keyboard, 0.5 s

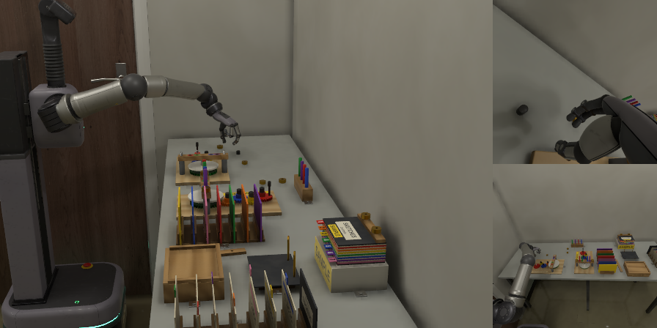R -69 585 2133, 0 100 0, 90 0 -43, 30, tips 13 18 104, 20 61 105, 6 61 105, -8 34 55. Base. Camera 655, 0 30 95, 100 1 0

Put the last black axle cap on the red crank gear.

> d21 f26 w42 q12 j1
